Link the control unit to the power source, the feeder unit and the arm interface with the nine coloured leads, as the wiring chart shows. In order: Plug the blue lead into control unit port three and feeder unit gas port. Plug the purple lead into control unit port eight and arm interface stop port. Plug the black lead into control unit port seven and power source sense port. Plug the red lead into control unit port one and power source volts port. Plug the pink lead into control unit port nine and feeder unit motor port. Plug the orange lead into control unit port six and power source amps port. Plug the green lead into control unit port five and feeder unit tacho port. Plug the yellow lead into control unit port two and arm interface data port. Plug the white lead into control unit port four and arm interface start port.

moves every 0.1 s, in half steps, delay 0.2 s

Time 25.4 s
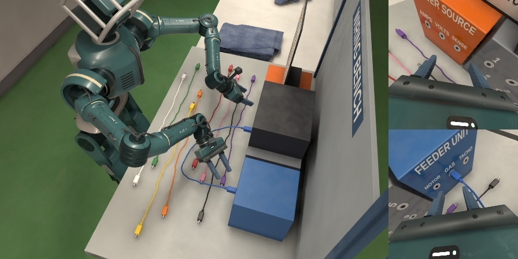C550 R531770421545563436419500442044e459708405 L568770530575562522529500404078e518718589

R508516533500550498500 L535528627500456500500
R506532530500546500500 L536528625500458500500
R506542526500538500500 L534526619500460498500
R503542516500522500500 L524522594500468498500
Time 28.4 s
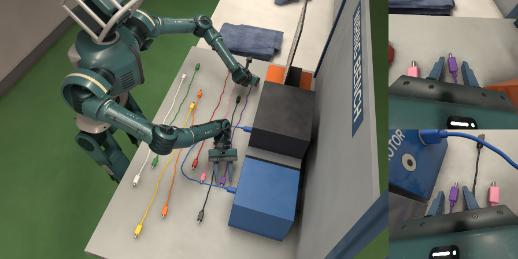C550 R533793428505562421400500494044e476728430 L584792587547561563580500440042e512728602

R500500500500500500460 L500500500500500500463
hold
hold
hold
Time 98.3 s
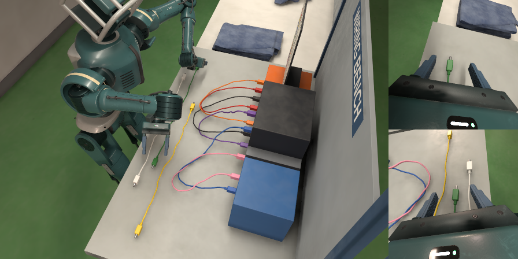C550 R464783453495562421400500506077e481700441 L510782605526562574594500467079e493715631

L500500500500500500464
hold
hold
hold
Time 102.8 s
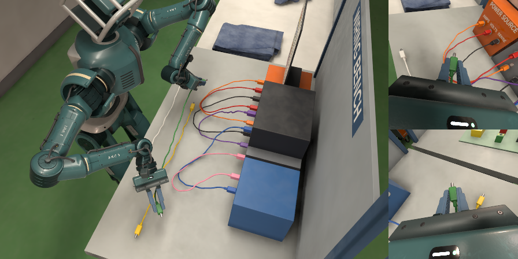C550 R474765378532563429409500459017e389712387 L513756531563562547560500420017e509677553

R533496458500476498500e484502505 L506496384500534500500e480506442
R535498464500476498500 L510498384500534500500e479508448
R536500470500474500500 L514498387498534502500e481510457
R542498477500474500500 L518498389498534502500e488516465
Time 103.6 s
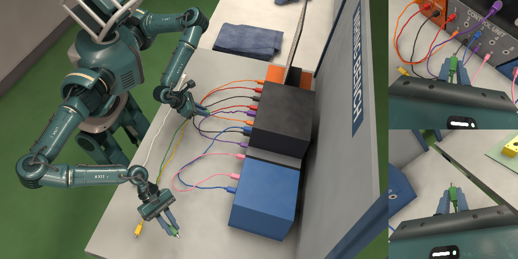C550 R488765364554562443428500431017e385714388 L518755485577562516519501402017e503681533

R573516581500470502500e565486486 L542518411498534500500e511546489
R573516579500472500500 L547518423498530500500e516546497
R572518567500474500500 L552520439496524500500
R574518555500476500500 L555522452492522501500
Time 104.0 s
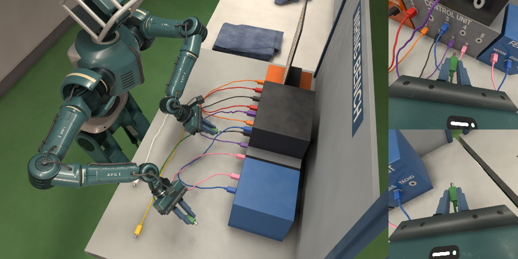C550 R502767377566562457445500416017e396711386 L526758463578562496494500400017e502688528

R573520547502478500500 L557524460486520503500
R573520541500480500500 L556526466482518505500
R560516532500484500500 L548522475482514505500
R543512523500488498500 L535516484486510503500
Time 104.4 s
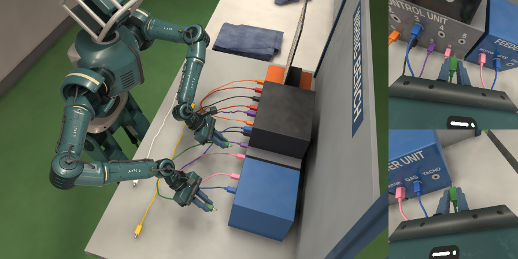C550 R518771389572562470461500408017e413709385 L537762452575562479478494403017e505695529

R523506512500492498500 L522508494490506501500
R510502505 L510504497
L504502500
hold
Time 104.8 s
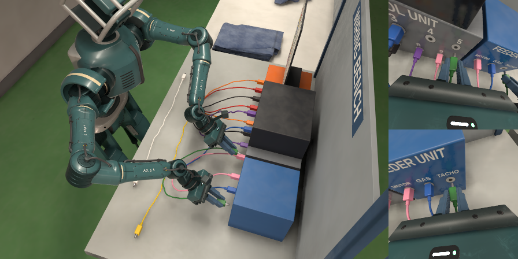C550 R528774395575562477470500405017e422709386 L545766447572561467470484406017e508700532

hold
hold
R500500500 L502500500
R504500498 L502498498
R506502496 L504498496
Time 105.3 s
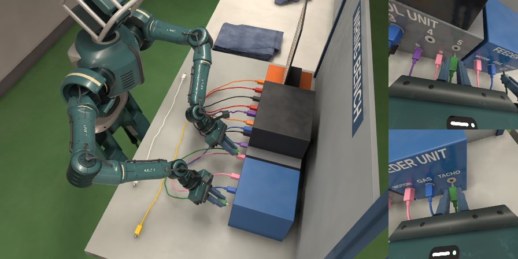C550 R529774395575562477471500404017e423709386 L545766447572561466470483406017e509700532

R508502497 L508498495
R510500497 L512498497
R514498497 L512500497
R520498495 L508500497
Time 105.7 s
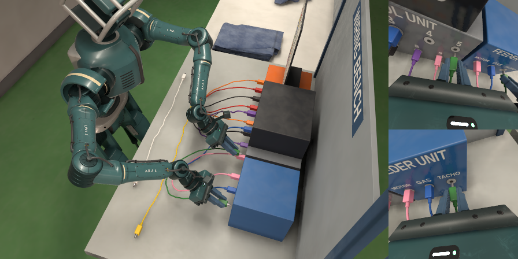C550 R530775394575562477471500404017e424709387 L546766447572561466470483406017e508700532

R529498490 L510500497
R535498488 L514500495
R531498490 L519502493
R521498493 L523504492
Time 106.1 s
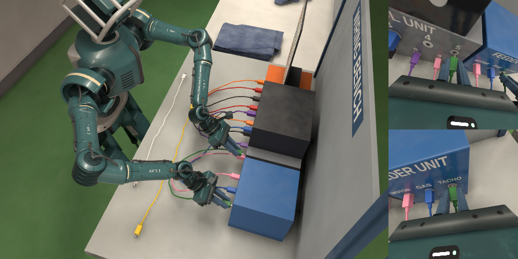C550 R533775393575562477471500404017e427708387 L548765446572561466470483406017e508701532

R512498495 L529502490
R506498496 L529502490
R504498498 L527502492
L518502495
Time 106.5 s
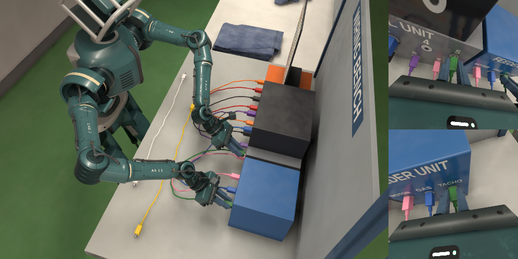C550 R534775393574563477470500405017e428708388 L552765445571562467471483406017e508703531

R504498500 L510502499
R502500500 L500502502
R500500500 L498502502
hold
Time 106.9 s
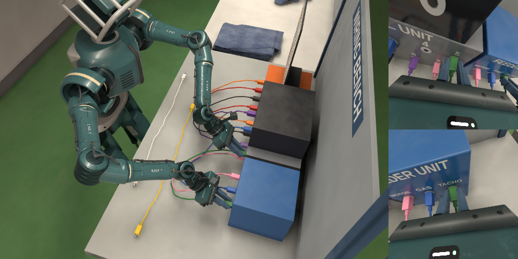C550 R534775393574563477470500405017e428708388 L552765445572561467471483406017e508703531

hold
R500500498500500500519 L498502502502500500519
Le496492498
R500500500
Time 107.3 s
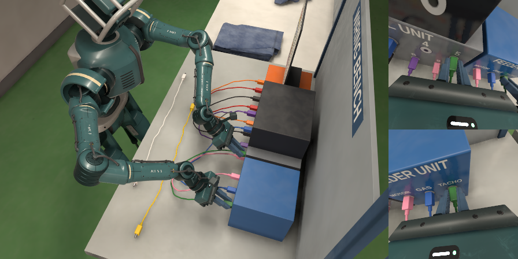C550 R534775393575562477470500404017e428708388 L552765445572561466470483406017e508702531

hold
hold
R500500500
R494494502 L490490503
R482486505 L471474514
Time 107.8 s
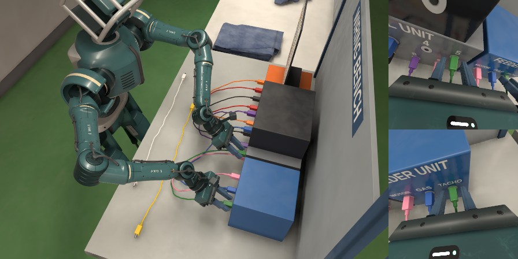C550 R534775393575562477470500404036e428708388 L552766445572561467470484406036e508702531

R463476508500502500500 L450456525
R445470510500508500500 L433440536
R430478503500518500540 L423434547500496500500
R420496491500532500540 L420438559500490500500e492436526
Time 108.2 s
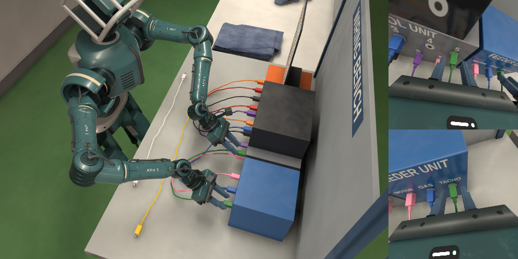C550 R530772394575562476470500405036e423708387 L546760448572561467470484406036e509696534

R417512482500542500538 L429460577504474502508e487446515
R417518478500546500500 L445490604506454502500e488470501
R419520476500546500500 L457516623508440503500e494490496
R417522476500546500500 L461524630510436503500
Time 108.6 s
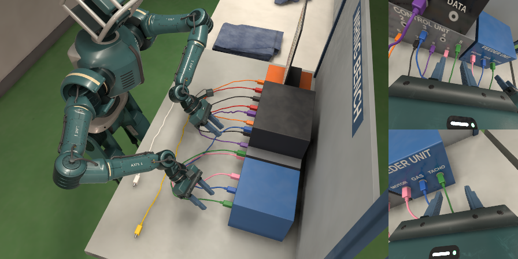C550 R513770393568562461450500413058e412709385 L528748460574561473479484404039e507683539

R417524478500548502500 L461526630510434503500
R417524478500548502500 L461528628510434503500e493494491
R417522480500546500500 L461528628510434503500e479470489
R413522480500546500500 L457526627510434501500e480470493
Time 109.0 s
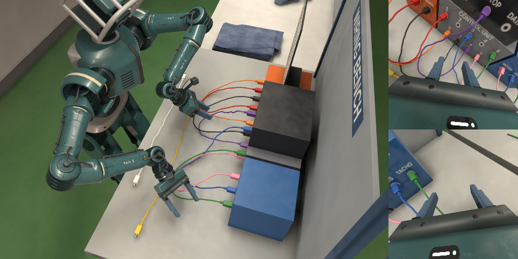C550 R495774388551562440424500435078e408711385 L519752487576564512523490403044e507683539

R413522480500546502500 L455528627510434501500e492486499
R417520482500546502500 L455534625510434503500e511506515
R419520484500546502500 L461556606508444503500e523534512
R421520485500544500500 L471590570504462502500
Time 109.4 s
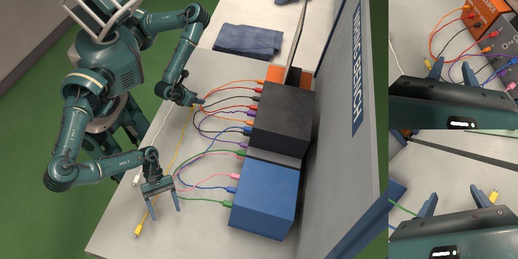C550 R474779383525562425405500469078e405714385 L508759518557563553570497429044e505679539

R433518487500538500500 L483596537502480502500
R453512491500526502500 L493574514e515566487
R470506494500516502500 L498544502500498500500e510544495
R482504497500510500500 L500524500
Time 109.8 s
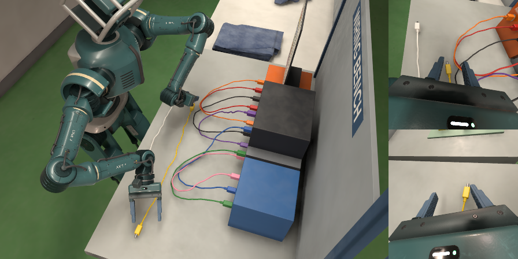C550 R460782380503562421400501496078e403715385 L503775531542562567585500447044e509689538

R490502497500506500500 L500510498
R494502500500504500500 L500504500
L500502500
R500500500
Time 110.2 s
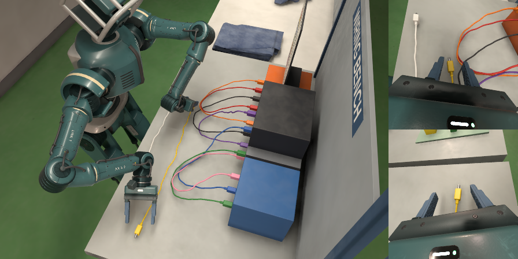C550 R455783379496561421400500505078e402715385 L503782531541561567585500448044e510696537

hold
hold
R496512494500502500460 L502508504500490500481
R495526490 L503518508500478500500
R495536488500502500500 L505530510500468500500
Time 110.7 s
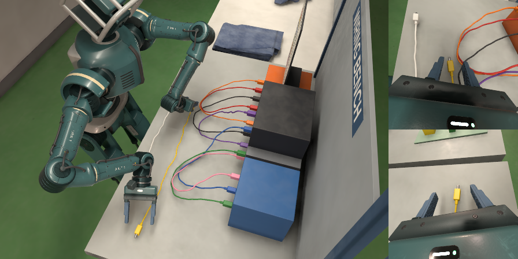C550 R455783379495561421400500506078e402715385 L503782531541561567585500448044e510696537

R495536488500502500500e514502499 L505538512500466500500
R495532492500502500500e514500499 L503538508500476500500
R498522498500502500460e512508501 L500534504500488500475
R500514502502500500462 L500520500
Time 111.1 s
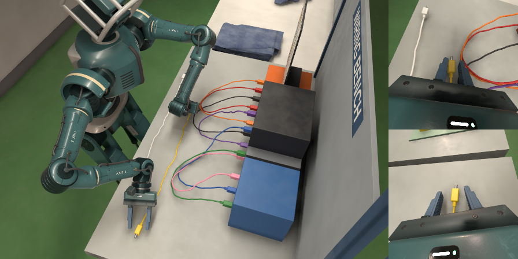C550 R453791376494561421400500508042e405716385 L504789533524561575595500469025e513703539

hold
R500500500500500500500 L500508500498500502500
hold
hold
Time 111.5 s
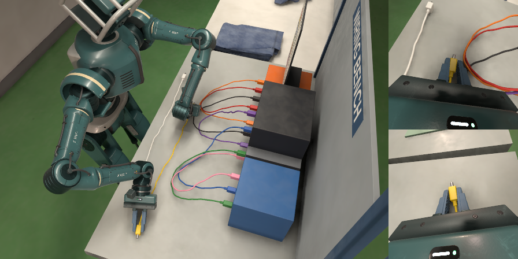C550 R453793377494562422400500508017e406717385 L504791534522561576596500472017e513705539

hold
hold
R504484502 L500490500
R506466506502498500500 L500472500498504502500
R509456513 L500454500498506500500
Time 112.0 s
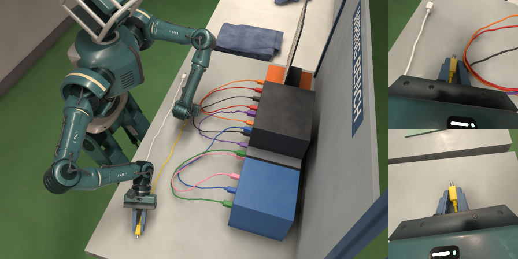C550 R453793377494562422400500508017e405717385 L504791533522561576596500473017e513704539

R513450517502496500500 L502444502500508500500
R520444523500494500500 L510436507502512500500e495444516
R526436528500492500500 L517430513502514500500
R534430534500488500500 L527426518500520500500
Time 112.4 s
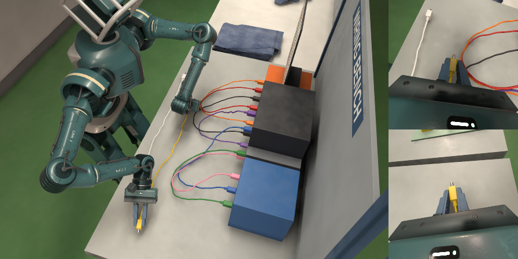C550 R455784379495563422400500506017e403715385 L504783533525562574595500468017e513698542

R541430539500486500500 L534426524500522500500
R547434543498484502500 L542430529502524500500
R551436548498482502500e552476502 L552436534502528500500
R557438550500480500500e558468504 L560442536502530500500
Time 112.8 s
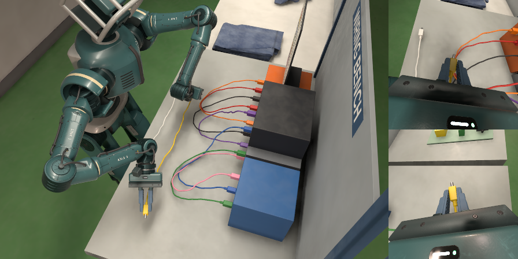C550 R464768387503563422400500497017e408712385 L510765538536562569588500453017e511681554

R563440552500478500500e562470506 L562448536500530500500
R566446555500476500500 L560456526500530500500
R566450557500474500500 L557462512500532500500
R564456555500472500500 L552472496500532498500
